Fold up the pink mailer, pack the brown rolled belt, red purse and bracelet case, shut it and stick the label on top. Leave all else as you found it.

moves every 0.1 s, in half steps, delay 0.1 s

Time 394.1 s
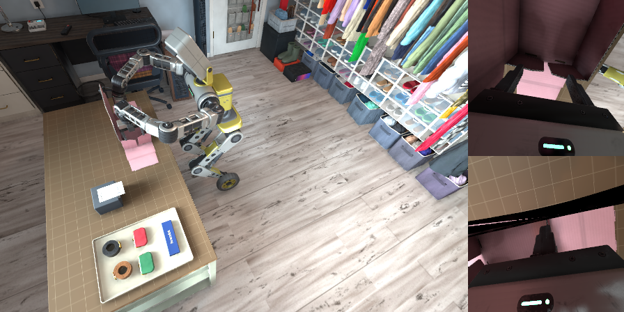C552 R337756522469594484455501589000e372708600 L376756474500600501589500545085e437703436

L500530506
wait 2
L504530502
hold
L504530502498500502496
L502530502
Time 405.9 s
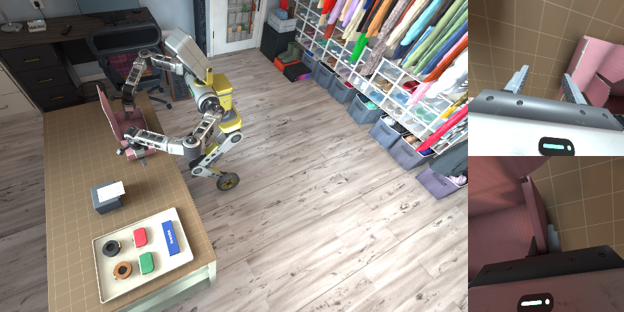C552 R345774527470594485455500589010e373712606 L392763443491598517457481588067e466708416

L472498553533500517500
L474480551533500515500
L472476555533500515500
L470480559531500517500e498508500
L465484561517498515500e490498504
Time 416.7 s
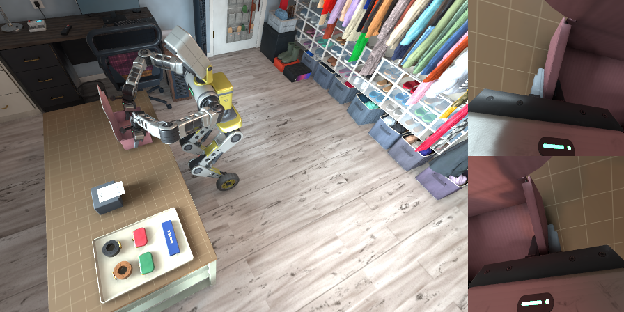C552 R346774527470594485456500590010e373711606 L373774472470594486456500590010e439701433

L500536494498500502500
L500536494
L500536494
R498502498500500500500 L498502498500500500500
hold
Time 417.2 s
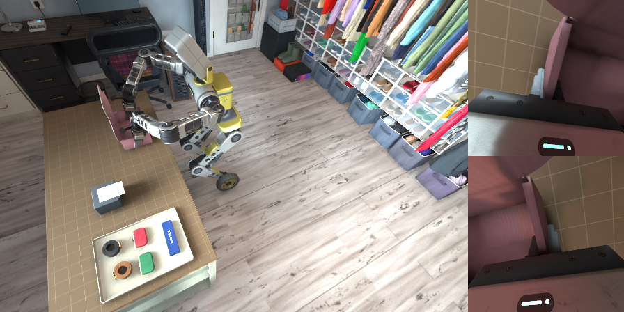C552 R346774527470594485456500590010e373711606 L373774472471595486456500590010e439701433

hold
L498506500
hold
L500506500500500502497
L500506502498500504500
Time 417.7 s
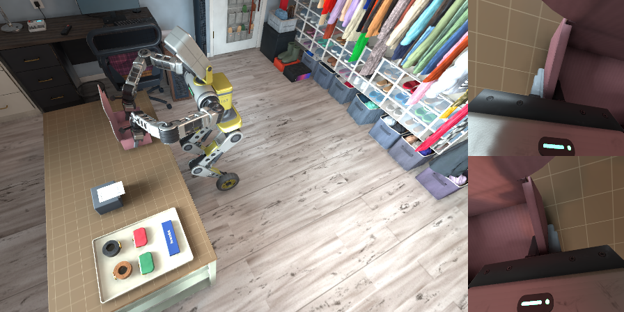C552 R345774527470594485456500590010e373711606 L372774472471595486456500590010e439701433

L500506502498500506500
hold
hold
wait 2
R500500500 L498506502
R500490500e500488500 L498494502e498486502
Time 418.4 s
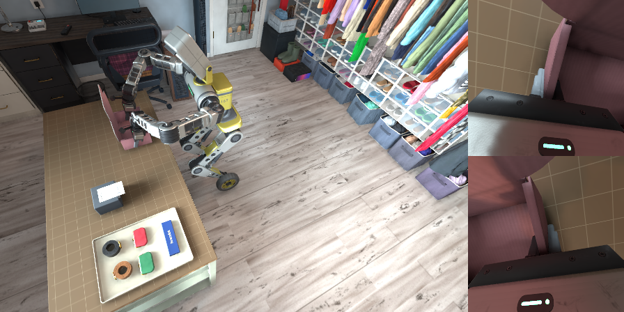C552 R345774527470594485456500590010e373711606 L372774472471595486456500590009e439701433

R500472500e500470500 L498476502e500468500
R500454500e500456500 L498456502e500456500
R500450500e500454500 L500450502e502454500
R500456498e500460500 L500454500e502458500
R502468498e500466500 L500466500e500466500
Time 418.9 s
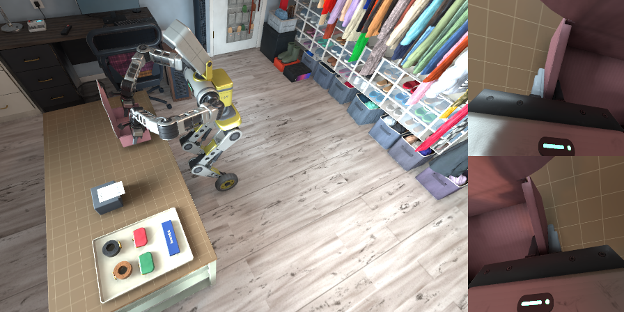C552 R345764527469594485456500590010e373701606 L372765472469594485455499590009e440690433

R500482500e500476498 Le498478500
L498498502
hold
hold
L500498500
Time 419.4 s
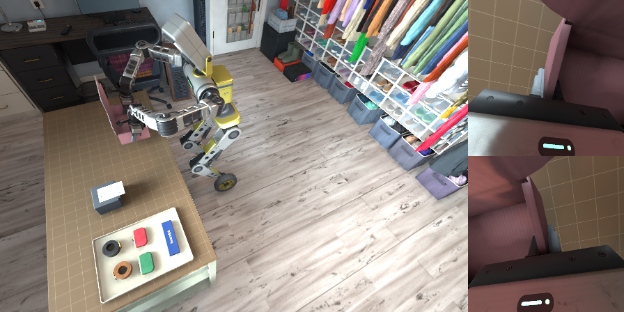C552 R345761527469594486456500590010e373698606 L372762472469594485456499590009e439688433

hold
B499500497
B498500490
B496500482
B495500474
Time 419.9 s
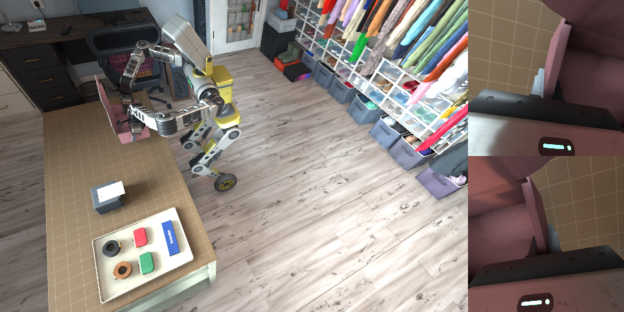C552 R345761531469594486459500591010e376698609 L371761476469594486458499591009e437688435

B493500466
R502500502 L498500502 B492500458
L500500502498502502500 B490501451
L500500502 B489501445
B488501439
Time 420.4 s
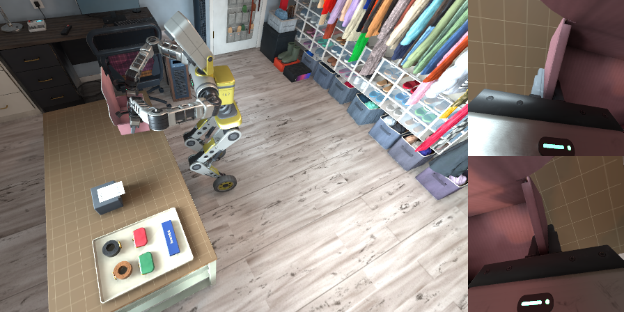C552 R349761553467594491473500596010e393698627 L367762494467594491472500596009e424688445

R500498500 B487501434
B485501430
L500498502 B484501426
R502498500 B484501422
B484501420
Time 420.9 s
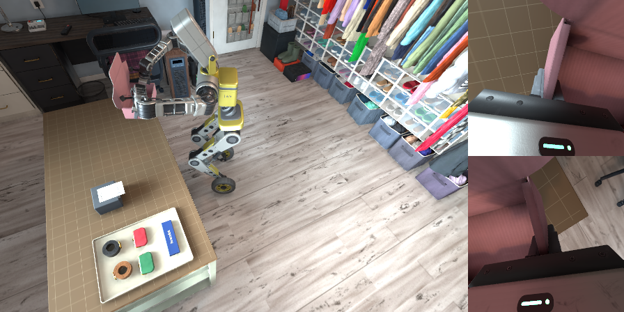C552 R367761593466594501502500600010e428698650 L366761531466594501502500600009e408687466

B484501419
B484501418
B484501418
B484501420
B484501422
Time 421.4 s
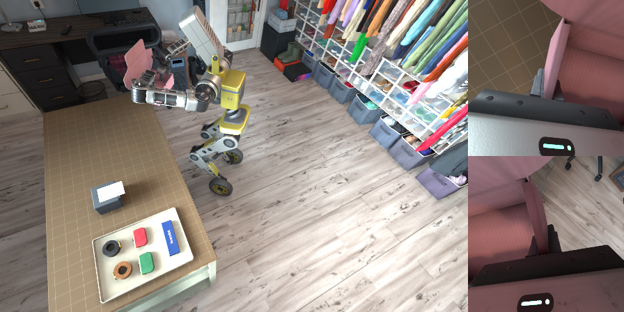C552 R393761625468594510530500595010e472698663 L375761566467594510530500595009e396687494

R500500498 B484501425
B485501428
B487501432
B488501437
R498500498 L498500500 B488501443
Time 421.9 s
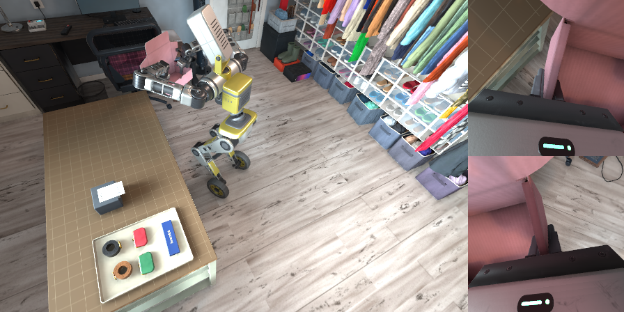C552 R427761647472594519555500584010e512698662 L393761596471594519555500584009e394687520

B489501449
B491500456
B493500463
B494500471
R498500498 B496500479
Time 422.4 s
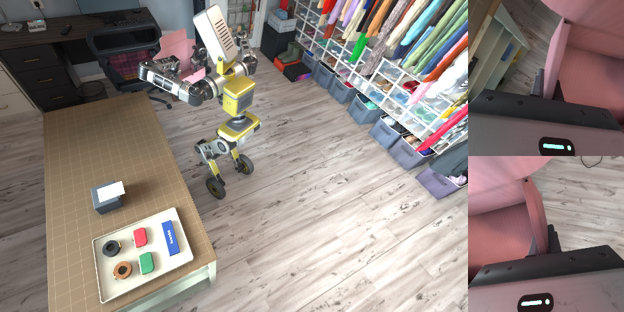C552 R450761656475594523568500573010e535698657 L409761611475594524568500573009e396687535

L498500498 B498500487
R496500498 B498500495
B494500504
R500498498 B485500514
B474500524
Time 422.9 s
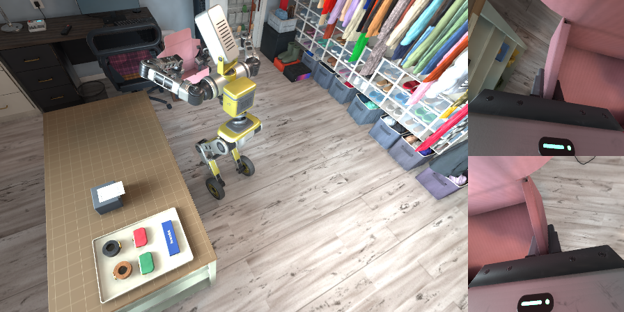C552 R454761655476594524570500572010e538698654 L412761611476594524570500572009e398687533

R500496496 L500498498 B463499533
B454498541
B447498548
R500498498 B441497554
L500500498 B437497558
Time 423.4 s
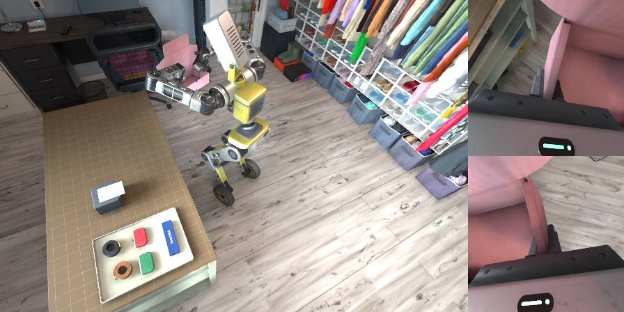C552 R454761625473594520557499582010e536698639 L420761574472594520557500582009e419688496

R500500498 B435496560
L500500500500498500500 B434496560
R500500500 B435496559
L500498502500500502500 B438497556
B444497552
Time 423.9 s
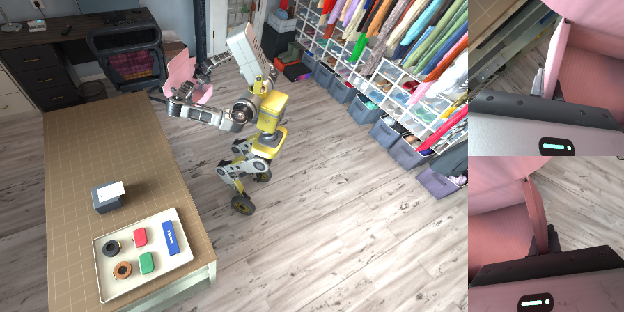C552 R463761586469594513537499593010e539698618 L440761529468594513536500593009e457688453

L500500502 B451498546
B458498539
R500500500 B467499530
L500500504 B477500521
B488500511
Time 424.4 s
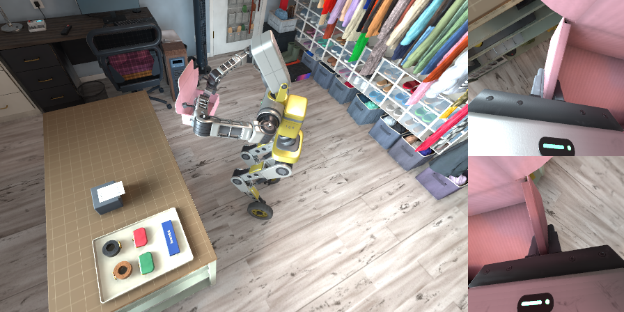C552 R471760565467594509524500597010e543698607 L457761505466594509524500597009e484688432

R500502502 B500500506
B512500511
L498502502 B524501523
R498500496 B535501536
L498502498 B545502546
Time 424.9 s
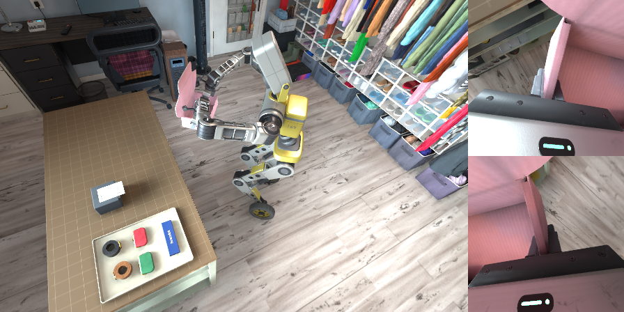C552 R462761560467594506518500598010e527698606 L451761499466594506518500598009e480688427

B552502554
R498500498 B558503560
R498500498 B562504564
B564504566
B563504565
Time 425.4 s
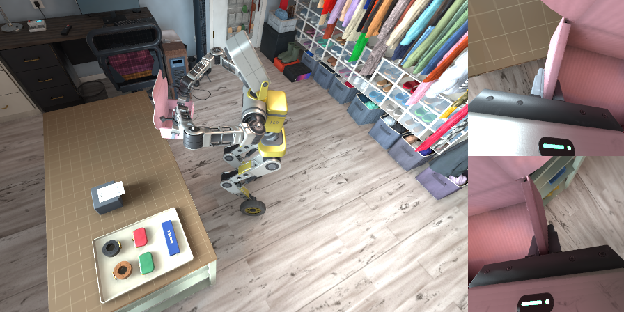C552 R419761536466594499496500600010e470698594 L422761475465594499496500600009e466688410

L500500500 B560504562
B554503556
B546502548
B537501538
B526501527
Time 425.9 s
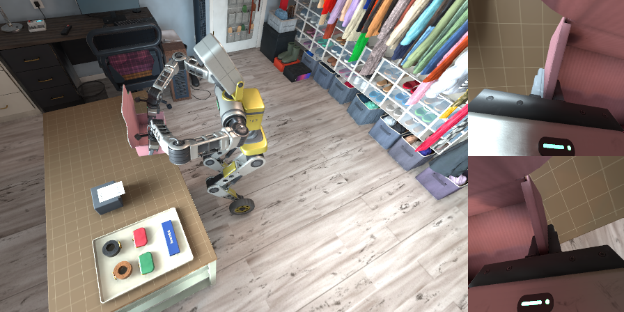C552 R383761505468594492475500597010e424698574 L399762445467594492475500597009e456688392

L500498502 B514501515
R504496502 L500496504
hold
hold
R500500498
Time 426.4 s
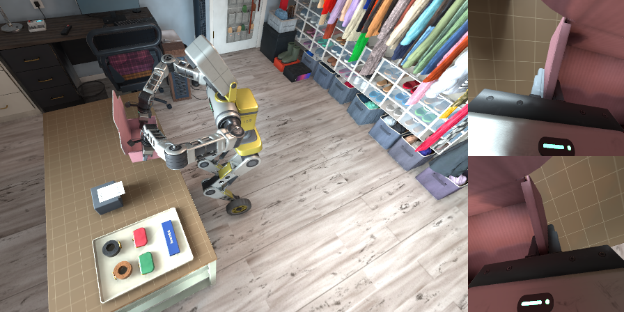C552 R378760499468594491472500596010e419698571 L396761440467594490471500596009e456688390

hold
hold
R511518480500502500500 L505516478500502500500
R520536461500506500500 L508534458500506500500
R522550457500506500500 L508548454500506500500
R517552465500504502500 L505552466500504500500
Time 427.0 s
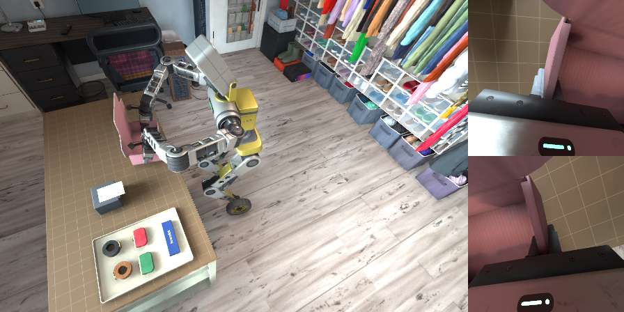C552 R381766493467594492474500597010e416701565 L397766434467594491474500597009e459691385

R511542480 L503540482
R504528492498500502526 L502526494500500498526
R500514498 L500512502
hold
L500506500500498500500
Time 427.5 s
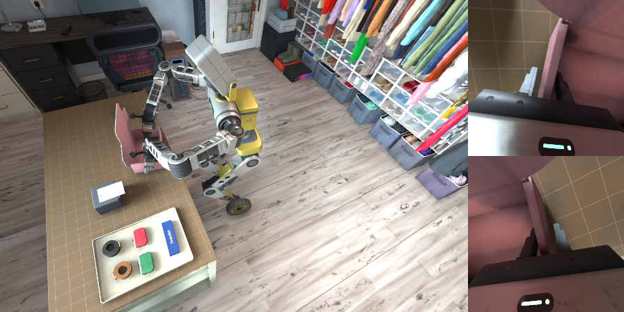C552 R382773489467594492476500597036e415704562 L397774431467594492476500597035e459695384

hold
hold
R500484502 L500472498e504478500
R500462502 L500438498
R498436502 L500408500
R500424500 L502398496500500500503
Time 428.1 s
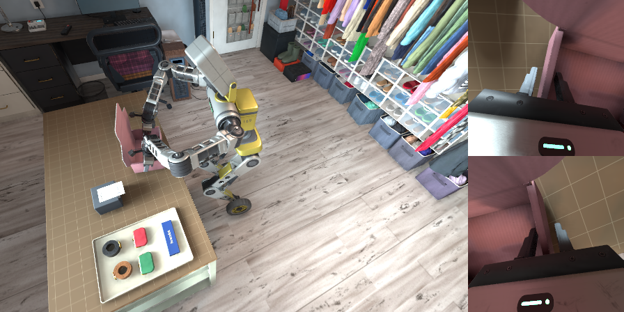C552 R383768489467594492476500597036e415701563 L397765430467594492475500597035e461688383

R500420500 L511406478498498502500
R500420504 L524426457498494504505e547464470
R499428512500508496500 L539462432498492506500e564482455
R499442520500516492500 L548494412498490506505e578504443
R497462526498522490500 L550508404498490506500e587520442
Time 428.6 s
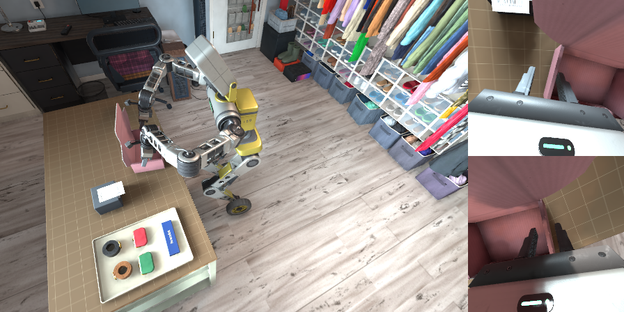C552 R382747491468594493480501598036e417691566 L404746419464593489471500596048e476682373

R499480532498524490497 L548508404498490508506e592522448
R498488536498526490500 L542510400496488508500
R498488536498526490500 L532512395496488506506
R498488536498526490500 L519514393496490506500
R499488534498526490500 L507514392496490506505
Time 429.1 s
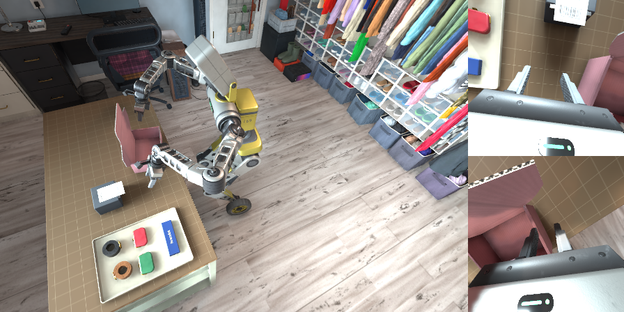C552 R382742500476597497503503600033e419690570 L415749391459590483462500592060e500690362

R499488534499526488500 L497514390496488506500
R499488534499526488500 L493514390496488508505e530514495
R499488534498526490500 L491516392496490508500
R499488534498526490500 L491514392496490508506
R499488534498526490500 L493516392496490506500
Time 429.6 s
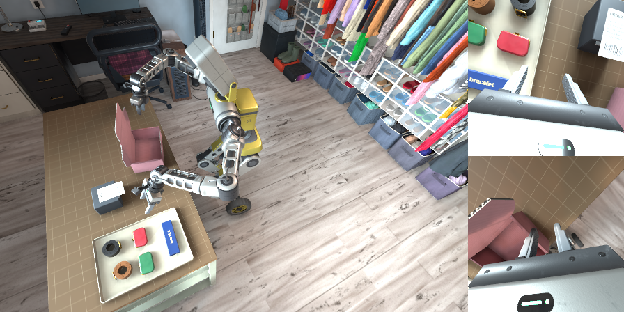C552 R382738510486599500528504596033e421690575 L414753361455586476453500588076e509695360

R501488534498526490500e509488514 L491514392496490508505
R499488534498526490500e509490514 L491514392496488508500
R499488532498524490497 L493516390496488508505
R499490530498522490500 L491516392496490508500
R501490524498520492500 L490514394494490508504
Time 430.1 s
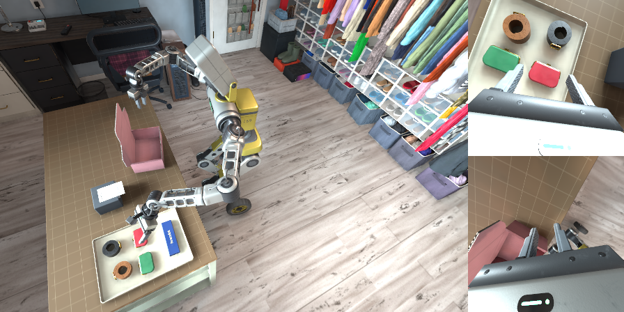C552 R382735519496600501551501586030e423688579 L412757330453582468444500583086e506698360

R501492516498514494500 L490510407496490506500e464502504
R500496510498508496500 L493510426498492506500e466500505
R498498506 L494504458498496504500
hold
hold
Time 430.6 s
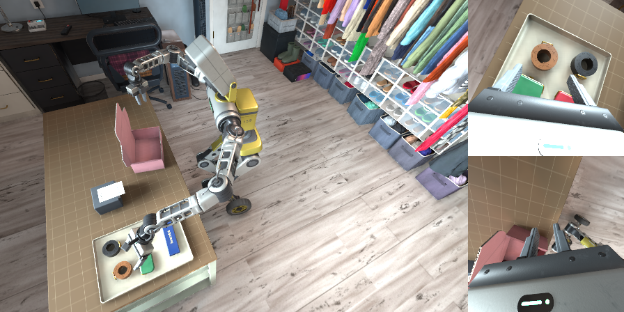C552 R381733522500600500559500581030e424688580 L410760311451579463439500579090e500698361

L500500500
L500500500
hold
hold
R502500500 L502500502
R504498500
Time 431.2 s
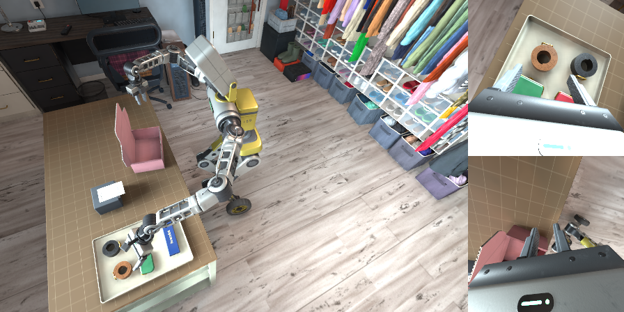C552 R382733522500600500558500581030e424688580 L410760311451579462439500579090e500698361

hold
hold
hold
L491516488496500504500
L481534473494500508500
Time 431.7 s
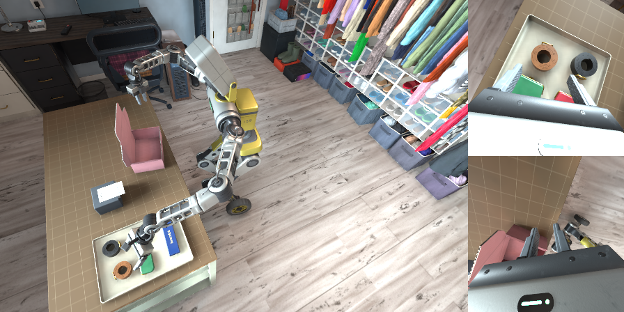C552 R382733522500600500558500581030e424688580 L409762310450577461439500579090e499699361

L471546467494500508500
L467548469496500506500
L473540477
L481528483
L490514490
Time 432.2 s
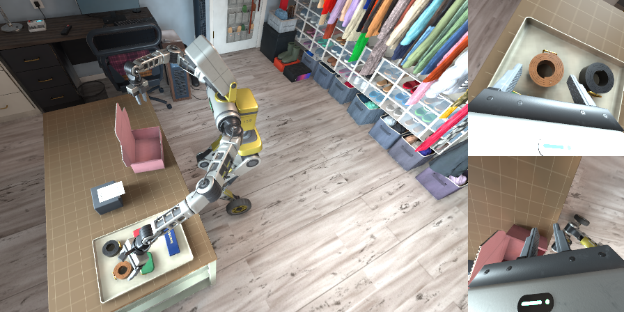C552 R382733522500600500558500581030e424688580 L402772303447575459439500579090e487707365

hold
hold
L500498500500500500495
hold
L500500500500500500495
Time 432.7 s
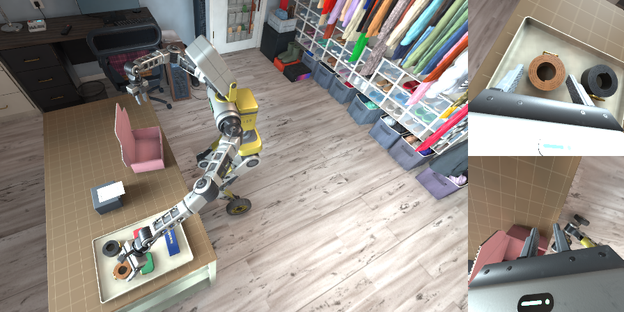C552 R382733522500600500558500581030e424688580 L402772303447575459439500579085e486708365

hold
L500500500500500500495
hold
L500500500500500500495
hold
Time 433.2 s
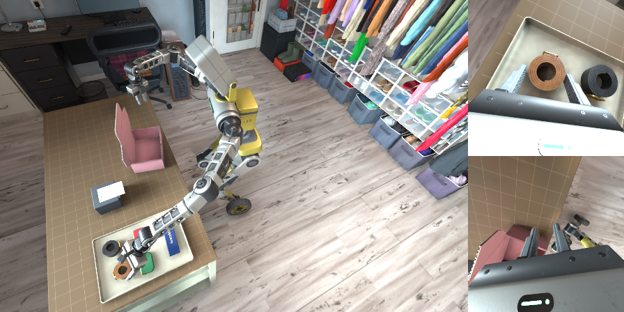C552 R382733522500600500558500581030e424688580 L402772303447575459439500579071e486708365

L500500500500500500495
hold
hold
hold
L500472500500500500495
L500442506
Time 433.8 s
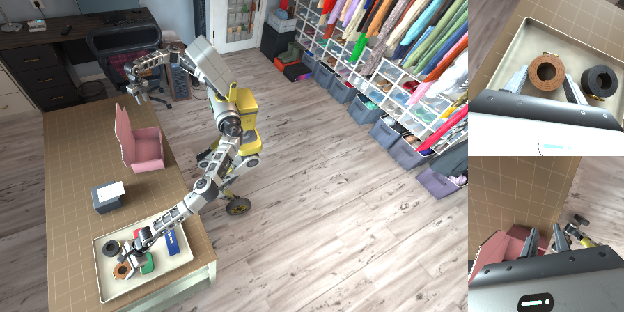C552 R382733522500600500558500581030e424688580 L402770303447575459439500579069e487707365

L505428532500502498500
L509434562502504496500
L514454587502506496500e559458486
L518476603504508494500e553480488
L517484611504510494500
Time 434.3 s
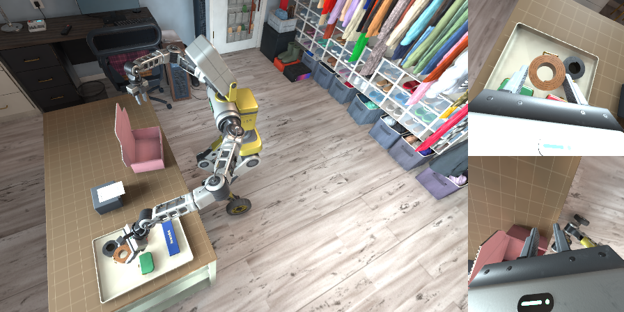C552 R382733522500600500558500581030e424688580 L405756324448577463443501582069e500697361

L517484611504510494500
L517484613504508494500
L517486613506508492500
L517486611506510492500
L517484613504510492500
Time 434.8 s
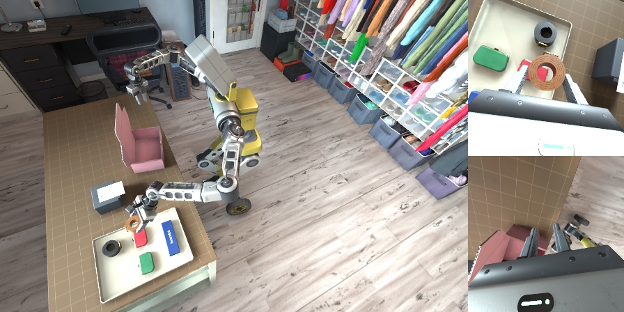C552 R382733522500600500558500581030e424688580 L410751354450581471450501587069e508696360

L517484613504510492500
L517486613504510494500e486484503
L517486613504508494500
L515484613504508492500
L507488612506510492500
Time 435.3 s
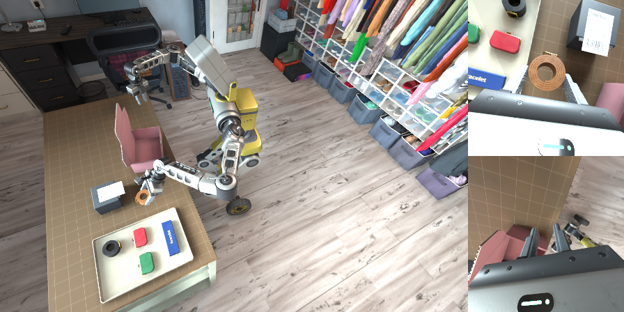C552 R382733522500600500558500581030e424688580 L415746384453585477457501590069e504693361

L497490612504510492500e437470517
L483494609504510492500e421464527
L469494607504510492500e410466536
L458498602504510492500e404474546
L450500600502510492500e404480554
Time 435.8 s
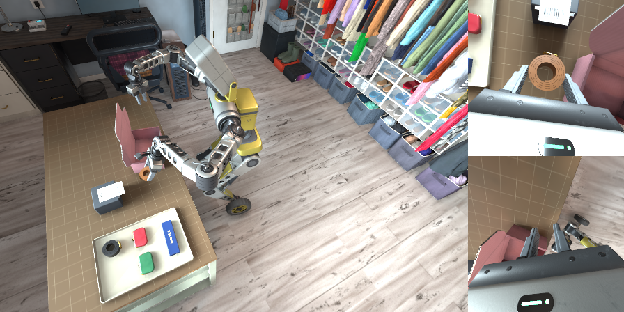C552 R382733522500600500558500581030e424688580 L408745411457589483465500594069e482684369

L448500600502510494500e407486562
L448498598504510494500e417488567
L448500598504510494500e423494571
L448506594502510494500e427502575
L455534580502508494500e437520565
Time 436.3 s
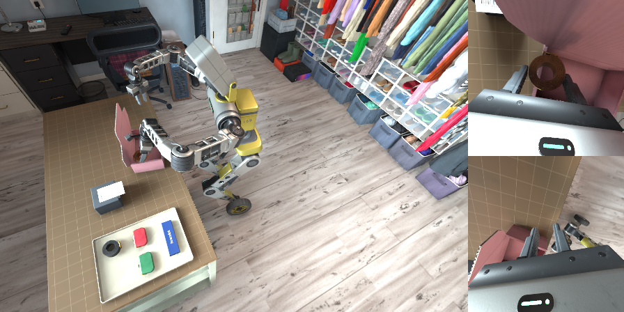C552 R382733522500600500558500581030e424688580 L394746438462592489473501596069e459682388

L467564561502506496500e452534550
L483588531e469544529
L494594510e481546513
L500578498e490536506
L504554498e496528500
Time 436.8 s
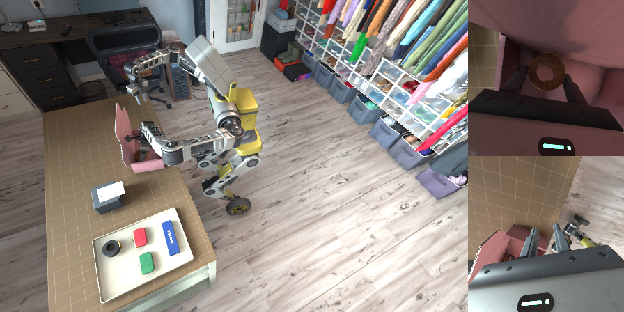C552 R382733522500600500558500581030e424688580 L389767447464593491476500597069e450692397

L504536500e498518500
L504524500500500500512
L504516498
hold
hold
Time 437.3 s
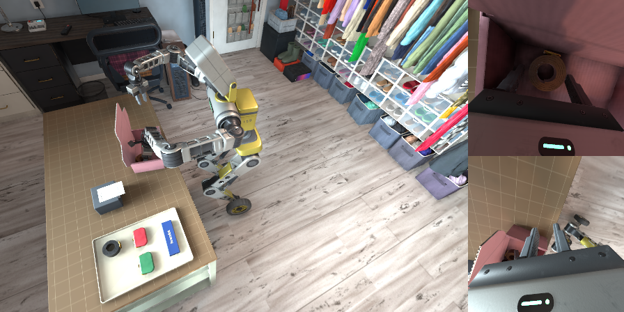C552 R382733522500600500558500581030e424688580 L390773446464593491476500597081e450695397

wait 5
L500500498
hold
hold
hold
L504468502
L508434502
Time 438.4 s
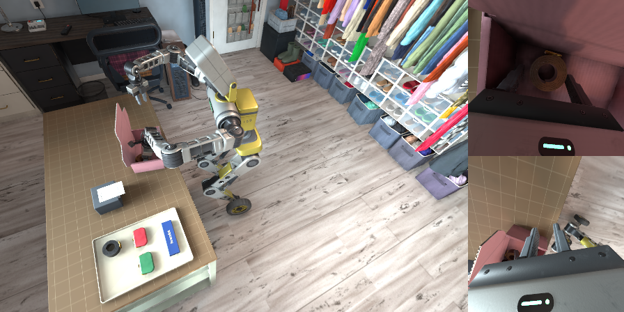C552 R382733522500600500558500581030e424688580 L391772446464593491476500597081e450694396

L512410501
L516404493500500500503e523448483
L525420465500498498500e535454465
L537448433500494496500e550472446
L544476414502492494500e561490434
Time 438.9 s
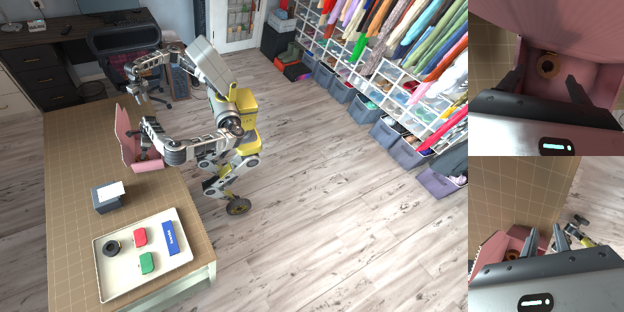C552 R382733522500600500558500581030e424688580 L396750441464593491475500597084e459683388

L546494406502492494505e569502431
L548500402502492496500e573508435
L546500402500492496503e577512439
L544502400500492494500e578512447
L542504400500490494500
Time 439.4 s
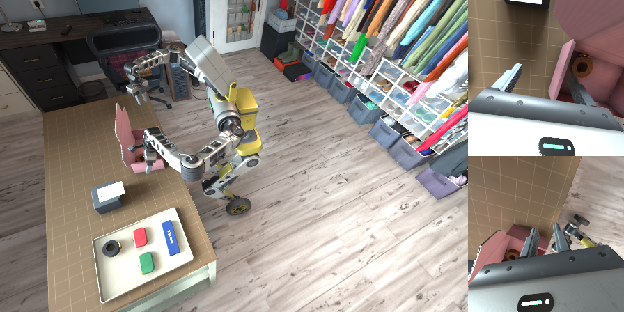C552 R382733522500600500558500581030e424688580 L408748415469594490468500595092e480685370

L534504397502490494500
L526508395502492494505
L514512395500492494500
L506514394500492496503e537514488
L500516394502492496500e528510491
